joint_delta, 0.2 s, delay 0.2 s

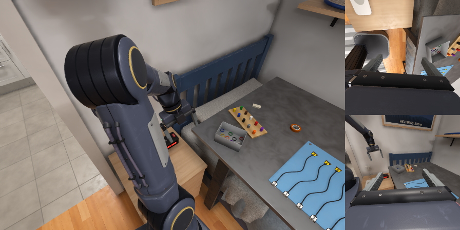R joints 15 16 -2 124 74 74 27, 418 -94 260, 24 97 -7, 96 -23 13, 110. L joints 14 -5 -42 116 6 55 28, 270 438 144, 22 -24 -95, 98 3 22, 110. Torso joints 520. Camera 40 71 697, 31 61 -73, 88 -47 -2

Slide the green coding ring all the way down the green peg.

R500500500501500500499500 L568620747428316423508500
